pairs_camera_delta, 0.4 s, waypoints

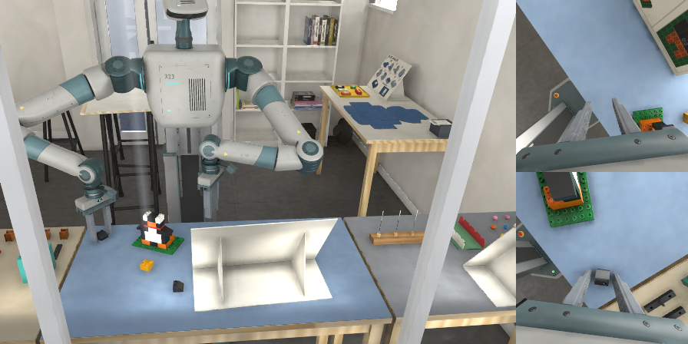R -570 225 1547, -3 89 45, -59 35 -73, 52. L -172 143 1579, -4 89 45, -30 42 -85, 49. Base. Camera 934, 3 -89 -45

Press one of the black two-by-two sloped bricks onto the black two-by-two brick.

R: rotation rx=-0.1 ry=+0.0 rz=+0.0 grip=-38 | L: position x=+0 y=+0 z=+0 | base forward=+0 left=+0 turn_left=+0.0
